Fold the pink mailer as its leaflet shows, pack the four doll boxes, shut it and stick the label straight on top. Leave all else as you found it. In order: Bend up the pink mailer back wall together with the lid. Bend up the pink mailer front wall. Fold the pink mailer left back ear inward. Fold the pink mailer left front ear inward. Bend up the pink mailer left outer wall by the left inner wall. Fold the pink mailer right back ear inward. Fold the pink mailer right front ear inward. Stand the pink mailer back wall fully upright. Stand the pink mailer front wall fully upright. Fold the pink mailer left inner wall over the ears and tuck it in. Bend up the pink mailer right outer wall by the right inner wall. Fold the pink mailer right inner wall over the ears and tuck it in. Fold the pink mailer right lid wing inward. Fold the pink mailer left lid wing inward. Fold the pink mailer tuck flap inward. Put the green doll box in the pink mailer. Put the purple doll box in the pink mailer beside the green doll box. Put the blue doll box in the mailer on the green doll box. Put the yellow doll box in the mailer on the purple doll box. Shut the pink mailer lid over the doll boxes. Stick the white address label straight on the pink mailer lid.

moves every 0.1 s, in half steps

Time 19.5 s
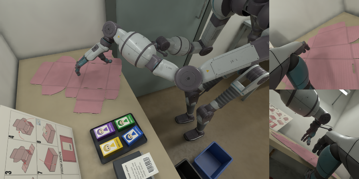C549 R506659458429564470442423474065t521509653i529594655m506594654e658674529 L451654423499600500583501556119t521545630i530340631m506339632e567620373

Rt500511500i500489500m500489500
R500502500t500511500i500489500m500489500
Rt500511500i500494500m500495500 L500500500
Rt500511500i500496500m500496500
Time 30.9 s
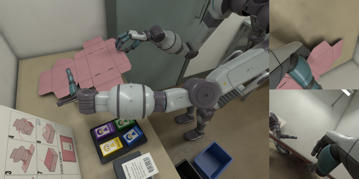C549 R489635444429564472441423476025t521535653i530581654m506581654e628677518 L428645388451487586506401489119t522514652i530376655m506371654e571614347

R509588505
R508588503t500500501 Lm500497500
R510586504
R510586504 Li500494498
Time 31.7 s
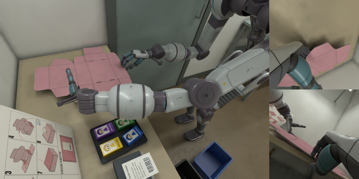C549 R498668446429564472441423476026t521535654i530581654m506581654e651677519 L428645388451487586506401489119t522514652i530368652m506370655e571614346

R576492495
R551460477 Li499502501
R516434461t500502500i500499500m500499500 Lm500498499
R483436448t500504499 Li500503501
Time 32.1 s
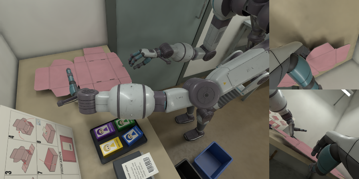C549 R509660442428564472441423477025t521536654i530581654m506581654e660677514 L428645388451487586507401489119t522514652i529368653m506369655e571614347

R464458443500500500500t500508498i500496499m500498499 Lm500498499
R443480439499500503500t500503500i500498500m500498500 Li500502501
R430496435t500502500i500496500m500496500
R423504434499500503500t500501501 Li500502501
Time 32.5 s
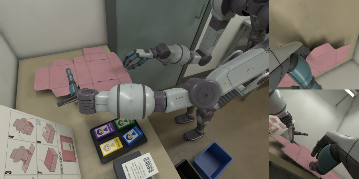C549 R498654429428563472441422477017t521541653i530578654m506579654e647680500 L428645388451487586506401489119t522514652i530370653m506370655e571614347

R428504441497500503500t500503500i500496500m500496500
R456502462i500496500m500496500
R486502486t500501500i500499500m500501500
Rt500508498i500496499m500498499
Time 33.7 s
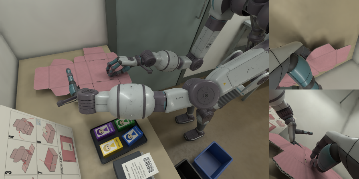C549 R473658414427562471443421478000t522551652i530568653m506572653e624680486 L428645388451487586506401489119t522514652i531370654m506370654e571614346

R458538482t500499502i500499501m500497501
R483544494t500502500i500496500m500496500 Li499499500m501497499
R493540499t500500501m500495500
R496536500t500497501i500496499m500499500
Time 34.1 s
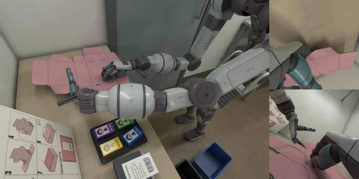C549 R468664411426561470443421478000t522556651i530570656m506567654e621679483 L428645388451487586507401489119t522514652i530370653m507367654e571614347

Rt501507498i499488496m500496498 Lm499500499
Rt502516493i499480492m500492496 Lm499501499
R495522498t503520489i499476489m501490495 Li500501500m499502499
Ri499476490 Lm499502500
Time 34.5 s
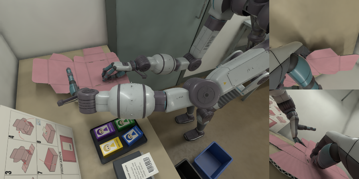C549 R468665411427561470443421478000t522561649i531570656m506564653e621679483 L428645388451487586507401489119t522514652i530370653m506368654e571614347

Rt502514492i498479492m501494497 Lm499502500
Rt501506496i497486494m500496498
Rt500502499i497489496m499498499 Lm499502500
Rt500499501i497491497m500499500 Lm499502500
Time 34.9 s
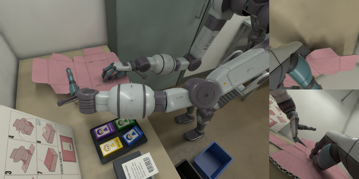C549 R468665411427561471443421478000t522562648i533569655m506564653e621679483 L428645388451487586507401489119t522514652i530370653m506368654e571614347

R501514497t500500501i497490497 L505504496
R510516494t501502500i497488496m500498499 L515504489m499503500
R520516490502498499500t501503499i498487495 L524504484502498499500e532524463
R525516488t502503499i499485495m500497498 L527504482e535524460
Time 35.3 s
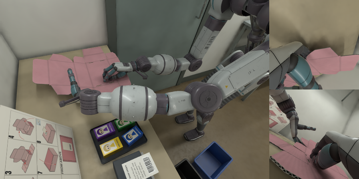C549 R470665410427561470443421477000t520562648i531570656m505565654e623679483 L430645387451487586507401489119t522514652i530370653m507370654e575617342

R525514488t503504499i499484494 L528504484502498499500e533524465
R524514486501498497500t503505499i498484494m501496498 L527502487m498502500e534522471
R524514486t502505498 L526502485503498501500e534522471
R525516488500498500500t502506497i498484494 L526502485
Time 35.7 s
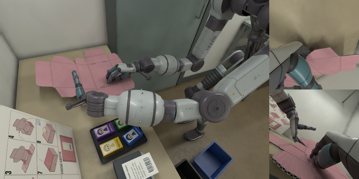C549 R475665408427561470443421477000t520563649i531570656m506565653e627680482 L436645383449487585508401489119t522514652i530370653m506370654e582621335

R525514488500496500500t501499499i499489496m500498499 L527504487502498499500
R525514488t500492502i500494498m500500501 L527502487
R520514490501498497500t501501498i500488496m500498499 L520502490
Rt502508495i499483494m500495498 L510502494
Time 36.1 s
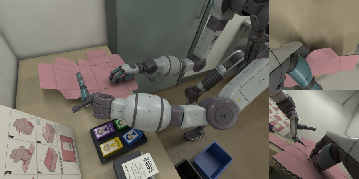C549 R480665406427561468444421476000t521562647i533569656m505565653e631680483 L442645381448487584508401489119t522514652i530370653m506370654e588625330

hold
hold
Rt502504499i497490496m501497499
Rt502500501i497493497m501498499 L486498493
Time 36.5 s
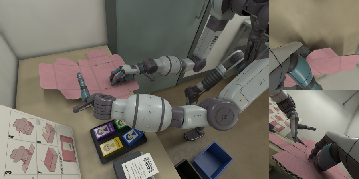C549 R481666406427561468444421475000t520562647i533567655m505565653e631680483 L442645380448487585507401489119t522514652i530370653m505370654e588625330

Rt501496503i497495498m501500500 L466490479
Rt501492504i498496498 L463474478
Rt501493504i498494498 L486456493502504499500
Rt501494503i498492497 L511446506502506499500m501504501
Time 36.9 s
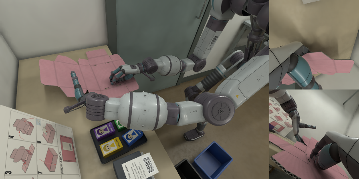C549 R480665406427561468444421476000t520563648i531570656m505567654e631680483 L438638378450486586507401488119t522514652i530370653m504367654e583619332

Rt502495503 L523444510500506500500m501505501
Ri499490497m501498499 L529450512500506500500m501506501
R500516500t502492504i499492498m501498500 L534454514501506502500m501507501e523498467
Rt502493503i499491497 L540458518m500508501e529504465
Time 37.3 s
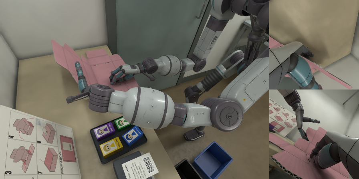C549 R481666406427561468444421476000t520563648i531571656m506567654e631680483 L445627381453487587507401489119t522514652i530370653m507368654e587619326

Rt502494503i499490497m500498499 L545462520502502499500e531508466
Rt502495502i499490496 L548474523m499506501
Rt502496502i498489496m500497498 L551484525
Rt502497502 L552496526499502498500m499504501
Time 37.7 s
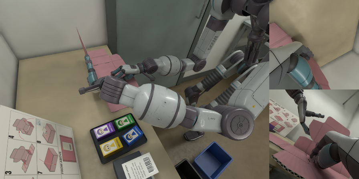C549 R481666406427561468444421476000t520563648i531570656m505567654e631680483 L456622386453487587507401489119t522514652i530370653m507373655e594621319

Rt502498502i498488496 L549506530494502496500m499503501
Rt502495502i499490497m500498499 L539516532488502492500m499501501
Rt501489503i500494498m500499500 L530526531480502489500m498499500
Rt501488503i500494498m500499500 L520534528477500486500m498497500
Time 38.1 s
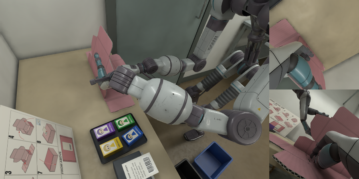C549 R481666406427561468444421476000t520563648i531571656m505567654e631680483 L464626393453500588501400501119t522514652i530370653m506376656e599621315

L512538523479500487500m498495499
Rt501498500i500489496m500497499 L506536519482500488500m499494499e483480500
Rt501501499i500487496m500496499 L502530516485500489500m499494499
Rt501502498m500496498 L498522512486502493500m500494499
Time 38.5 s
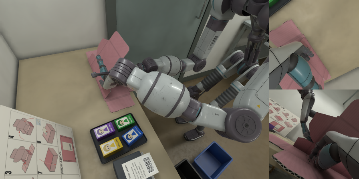C549 R480666406427561468444421476000t520563647i533568655m505566654e631680483 L466634397453516587493401514119t522514652i530370653m505372655e596617314

Rt501499501i498491497m501497499 L499518507492502497500m500494498
Rt501495503i497494498m501499500 L499508503497500497500m500495498
Rt501492504i498496499m501500500 Lm500495499
Ri498495498 L493500492506500504500
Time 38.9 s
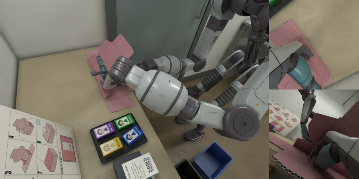C549 R480666406427561468444421476000t520563647i532570656m505566654e631680483 L466635397454518587492402516119t522514652i530370653m506369654e594616315

Rt501493503i498493497m500499499 L485498478519500510500
Rt501494503i498492497 L477500464529500514500
Rt501495503i499491497m501498499 L468508455536500520500
Rt502497503i499490497 L462516455533498517500m500499499
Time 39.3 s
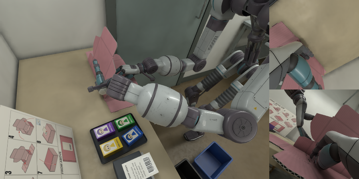C549 R481666406427561468444421476000t520563647i531570656m505567654e631680483 L460634390454494589503400495119t522514652i530370653m506367654e598623317

Ri498489496m501497499 L461522464522498511500m500501500
Rt502498502i498488496 L460522475
Rt501491503i499493497m500498499 L462530481
Rt501489503i500494498m500499499 L468530485503498501500m500501500
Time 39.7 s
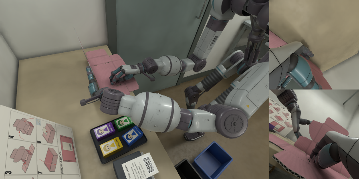C549 R481666406427561468444421476000t520564648i531571656m505567655e631680483 L452639385454487588506401488119t522514652i530370653m506368654e595626323

Rt501488503i500495499m500499500 L475532486502496499500m500502500
Rt500488503 L484524492500496500500
Rt501498500i499489496m500496498
Rt501501499i499487495m500496498 L497504499
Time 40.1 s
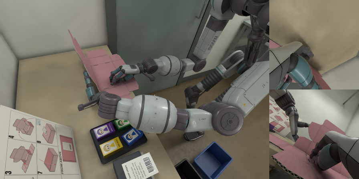C549 R480666406428561468444421476000t520563647i532568655m505566654e631680483 L450643383453486587507401488119t522514652i530370653m506370654e593627326

Rt501502499m500496498
Rt501498501i499492497m500498499
Rt501493503i498495498m501499499
Rt501492504i498496499m501500500
Ri498494498m501499500 L498502501
Rt501494504
Rt501495503i499491497m500498499
Rt502496503
Rt502497502i498489496m501497498
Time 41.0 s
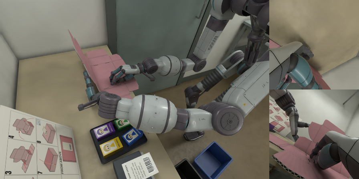C549 R481666406428561468444421476000t520564648i531570656m505567654e631680483 L450643383453486587507401488119t522514652i530370653m506370654e593627326

Rt502497502 L500502494497500499500t500498500i500499500
Rt501494503i499491497m500497499 L511504468490500496500t500497501i500502501m500503500e508480471
Rt501489504i500495499m500499500 L523504439483500490500t500497501i500503501m500504500
Rt500488504m500499500 L527502422478502488500t499497501i500504501m500505500
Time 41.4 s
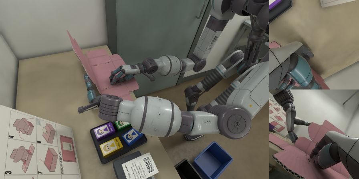C549 R481666406427561468444421476000t520563648i531571656m505568655e631680483 L453644375452496588502400497118t522511653i530372654m506373654e594623321

Rt501492502i499492498m500498499 L528504426475504486500t499495501i500504501m500505501
Rt501500499i499487495m500495498 L529490445471508488500t499495500i500506500m500505500
Rt501501499 L533478469465514488500t500496501i500504501m500502500
Rt501501499 L533458495458524487500t500487502i500510502m500505500
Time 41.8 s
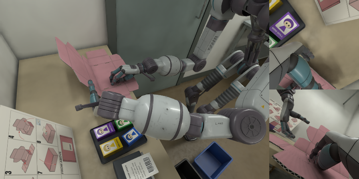C549 R481666406427561468444421475000t520563647i532568655m505566654e631680483 L461642364459521589494402520107t521505654i530378655m506378654e596614312

Rt501498501i499491497m501497499 L536446513453530485500t500499500i500502500m500503500
Rt501494503i499494498m501498499 L536440524448532484500t500498499i500504499m500505500
Rt501492504i498496499m501499500 L537440528448534484500t500498498i500504498m500506500e454414504
Ri498495498 L536440531448534484500t500492499i500508499m500509500e451412511
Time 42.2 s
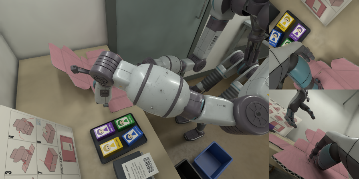C549 R481666406427561468444421476000t520563647i532570656m506567655e631680483 L470631369484556581493417556093t521498653i530386654m506385654e588597310

R500510500t501493504i498493498m500499499 L536444531452536487500t500491499i500504500m500505500e453420517
R500492500t501494503i498492497m500498498 L528464527461544499500t500496500i500505500m500505500e470444512
R502472499t501496503i498491497 L522486521470552510500t500496500i500506500m500505500
R504456500t502498502i499491497m500498499 L520496518476556514500t500497500m500505500
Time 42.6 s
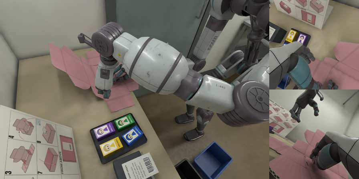C549 R481662406428561468444421475000t520561649i531569656m505566654e630680483 L477626373506577563517437575078t522491653i530394654m506392654e583585311

R510452509t502499501i499490496 L522494517476558516500t500494500i500503500m500501500
R527464528t502494502i499494498m500500499 L523496519476556516500t500485500i500509500m500504500
R545478546t501489503i500498499m500501500 L524496521478556515500t500498500i500503500m500503500e509482485
R554486558501498497500t501482504i500505500m500506501 L524496522478556515500t499500500i500501500m500501500
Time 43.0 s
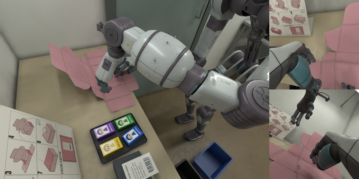C549 R488655413428562468443421475000t520558649i531569655m505567654e633681488 L483625376519588543556454569065t521483653i530399654m506396654e584582309

R554484558t500485504i500502500m500504501 L526496522478554515500t500497500i500504500m500503500
R554486558t500488502i500505500m500505501 L525500524478554515500t500501500i500501500
R554488558501498497500t500496501i500502500m500502500 L521502526478556515500t500498500i500502500m500502500
R556488557t501495501i500505500m500505500 L514502529479556517500t501492499i500506500m500504500e505486491
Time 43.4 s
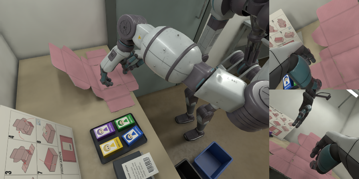C549 R500652426430563468442423474010t520543653i531573655m505573655e642680503 L488626380521596519585472545062t521482653i530401654m506398654e586580306

R554488558t501499500i499501500m500502500e540488581 L507504532481556516500t500499500i500501500m500503500e504486494
R551492555t501496500i499504500m500504500e540484581 L498506533487558516500t500499500i500501500m500501500e504498494
R546504548501498497500t501500500i499500499m501500499e542482565 L490510534495560513500t500503500m500503500e507508495
R527540530t500496500i500503499m501503499e545486536 L478514537500562511500e501514502
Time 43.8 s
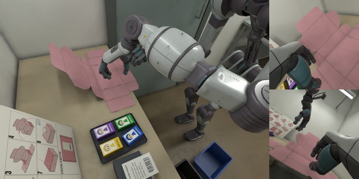C549 R510652437431564467442423473015t521540653i530576655m506576654e652677519 L487627387515599502599485505057t522480653i530404654m506402654e587579305

R507572512t500499501i500501500m500501500e539492510 L466518544505564511500t499500500m500501500e494518511
R488578498t500496500i500504500m500505500e519500494 L457524552506564510500t500499500e485522521
R477560490t500493500i500507500m500507500e497504486 L454524556506564510500i500501500m500502500
R463532485t500490500i500509500m500510500e473508481 L452522558506564510500t500497500i500502500m500502500
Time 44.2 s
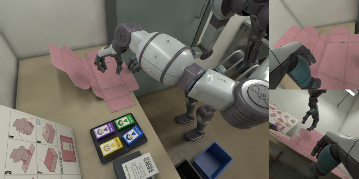C549 R507666436431564467442423473027t521534653i530582655m506582654e656677519 L477632398507600499590493457056t521480653i530404654m506404654e583582310

R455510480t500489500i500510500m500510500e455510480 L452522558506564510500t500499500i500501500m500501500
R450502479i500507500e448510478 L454528558506566510500t500499500i500501500
R453500480e452508478 L457534552506562510500t500494500i500504500m500502500
R471500486e471504488 L465548542503542507500t500499500i500501500m500501500
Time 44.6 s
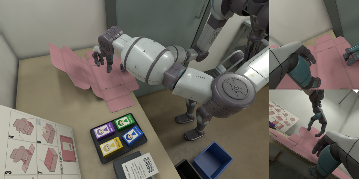C549 R497666431431564467442424473045t521525653i530591655m506590654e644679514 L467640411500600501559501420049t521476653i529407654m506405654e574590324

Re490500497 L475562530502520504500t500501500m500501500
L480574521
L485580515
L488580513
